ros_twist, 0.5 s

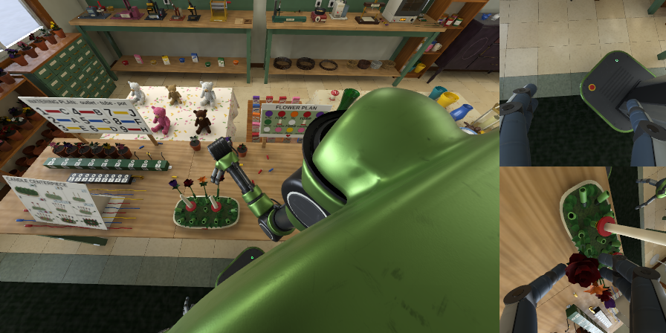R 502 -206 1069, -3 39 -92, -41 83 36, 46, tips 0 -32 145, 12 31 146, -12 32 146. L 160 231 706, 30 -34 -89, -78 -62 -3, 126, tips 0 75 145, 12 -74 147, -12 -74 147. Base. Head -42 57. Camera 109 -54 1810, 39 -36 -85, -67 -75 1

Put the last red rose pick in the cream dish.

right_twist: {linear: {x: -0.003, y: 0.005, z: -0.018}, angular: {x: -0.04, y: 0.01, z: 0.02}}
right_gripper: {position: 0.031}
right_thumb: {thumb_x: 0.000, thumb_y: 0.000, thumb_z: 0.000}
right_index: {index_x: 0.000, index_y: 0.000, index_z: 0.000}
right_middle: {middle_x: 0.000, middle_y: 0.000, middle_z: 0.000}
left_twist: {linear: {x: 0.000, y: 0.000, z: 0.000}, angular: {x: 0.00, y: 0.00, z: 0.00}}
left_gripper: {position: 0.126}
left_thumb: {thumb_x: 0.000, thumb_y: 0.000, thumb_z: 0.000}
left_index: {index_x: 0.000, index_y: 0.000, index_z: 0.000}
left_middle: {middle_x: 0.000, middle_y: 0.000, middle_z: 0.000}
cmd_vel: {linear: {x: 0.000, y: 0.000}, angular: {z: 0.000}}
head: {pan: 0.00, tilt: 0.00}
